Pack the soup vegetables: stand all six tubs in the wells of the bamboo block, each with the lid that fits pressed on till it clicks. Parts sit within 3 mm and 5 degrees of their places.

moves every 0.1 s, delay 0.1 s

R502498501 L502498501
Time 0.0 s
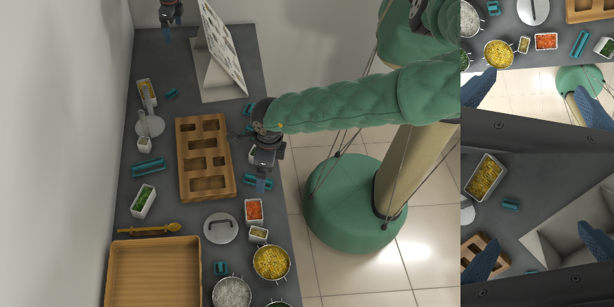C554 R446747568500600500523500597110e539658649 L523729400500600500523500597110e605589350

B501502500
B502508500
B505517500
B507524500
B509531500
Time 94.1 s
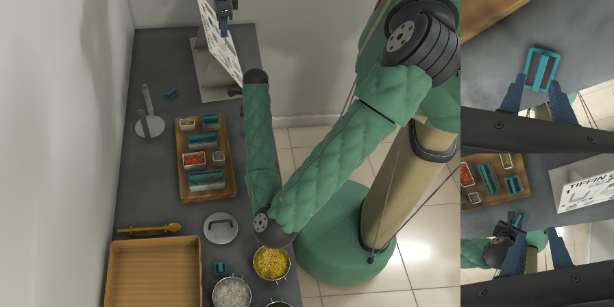C554 R494710521500600500485500599030e538617633 L521794495500600500555500584034e533748370

L501506500
L501501499500500500500
hold
hold
hold
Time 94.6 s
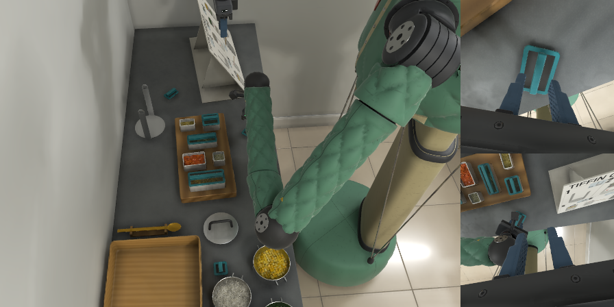C554 R494710521500600500485500599030e538617633 L522797495500600500556500583034e534749370

hold
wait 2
L500507500
L500515500
L501517500
L501513501
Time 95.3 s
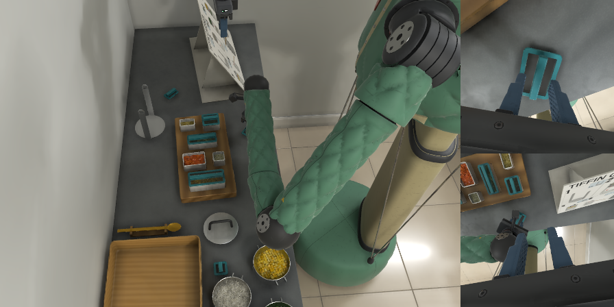C554 R494710521500600500485500599030e538617633 L522802495500600500556500583034e535750370

L501507500
hold
hold
L500498500500500500466
hold
hold
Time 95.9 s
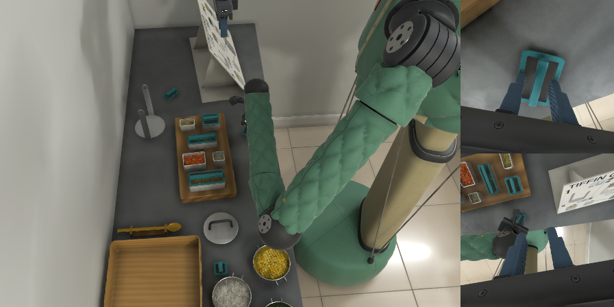C554 R494710521500600500485500599030e538617633 L522805495500600500556500583034e536751370

hold
hold
hold
L501497500
L501488500
L499477499500499500500
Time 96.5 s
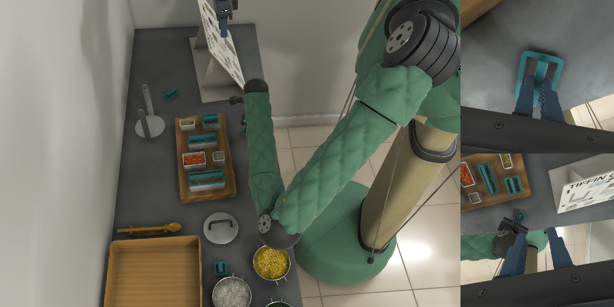C554 R494710521500600500485500599030e538617633 L521804495501600500556500583011e536751370

L492466494500496500500e488490497
L485460488500494500500e486486492
L477462481500490500500e490484487
L469468475500487500500
L464478471500485500500
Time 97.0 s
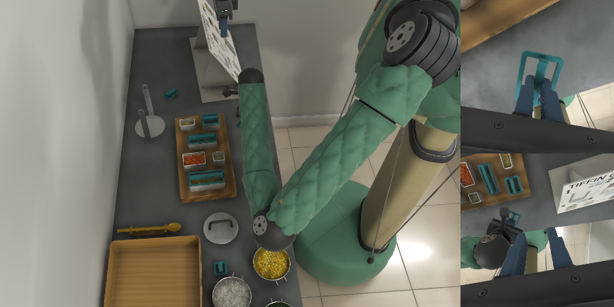C554 R494710521500600500485500599030e538617633 L515788490500600500548500588011e531745366

L461485469500484500500
L459490468499483500500
L459494468499483500500
L458497468500483501500
L457498467500483501500
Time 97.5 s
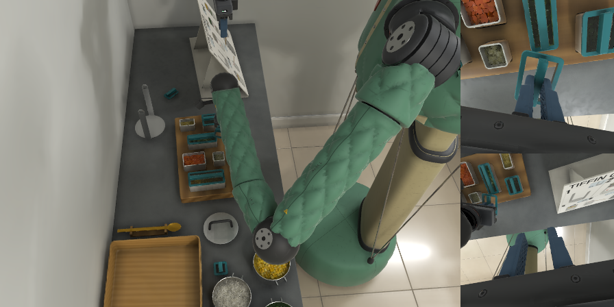C554 R494710521500600500485500599030e538617633 L494780474501600500520500598011e532737355

L459500468500483500500
L461502470500484500500e498491492
L468506476499487501500
L475509481499490501500
L487513490500494501500
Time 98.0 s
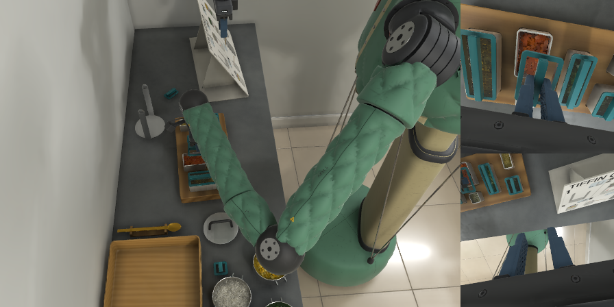C554 R494710521500600500485500599030e539617633 L472782458501600500491500600011e533732347

L496512497
L501507501
hold
L501499500
hold
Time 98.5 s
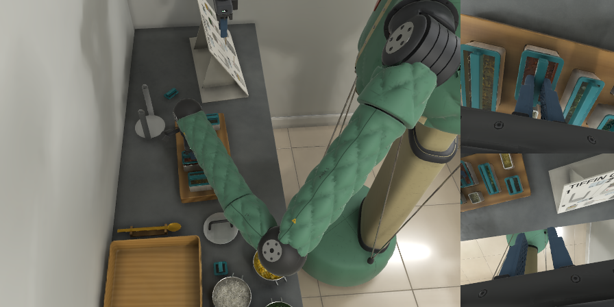C554 R494710521500600500485500599030e539617633 L468787455500600500486500599011e534733347

hold
L502500501
L502501501
L502503501
L501504501
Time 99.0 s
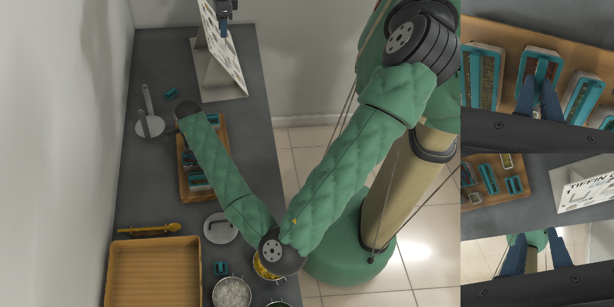C554 R494710521500600500485500599030e539617633 L468788455500600500486500599011e535733347

L501504500
L501504500
L501504500
L501505500
L501508501
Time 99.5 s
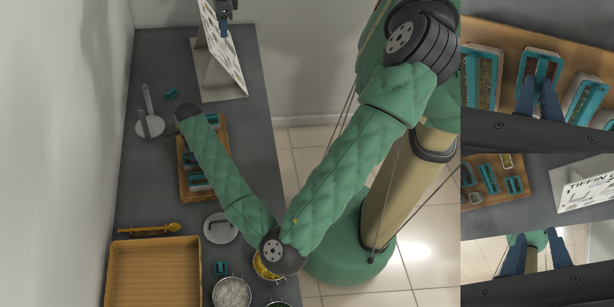C554 R494710521500600500485500599030e539617633 L468790455500600500486500599011e535734347

L501510500
L500499501
L501499500
hold
L501499500
